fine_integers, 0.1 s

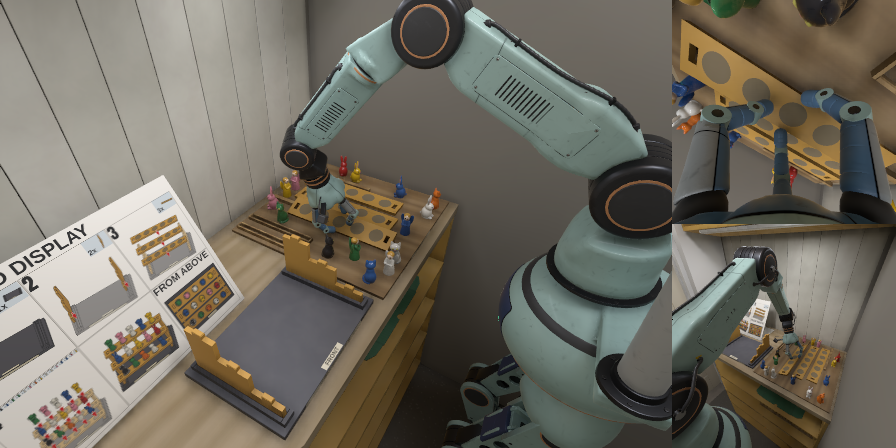R 506 -42 41, -21 -35 -92, 98 -9 -19, 43, tips 0 -22 144, 31 12 146, -30 12 146. Base. Camera 118 630 643, 40 -67 -62, -86 -51 0
50600,-4248,4106,21554,20420,-6012,4281,0,-2216,14372,3107,1195,14611,-3040,1223,14649,0,0,0

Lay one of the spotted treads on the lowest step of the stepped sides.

50594,-4255,4128,21556,20418,-6017,2714,0,-2132,14342,1553,859,14186,-1497,868,14220,-10,3,0
